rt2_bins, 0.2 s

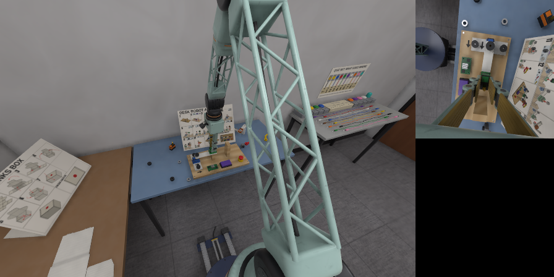R 718 -68 127, 0 0 -100, 100 1 0, 22. Base. Camera 60 184 826, 71 -23 -66, -31 -95 0

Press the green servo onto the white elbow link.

0 128 128 125 128 128 128 255 128 128 128
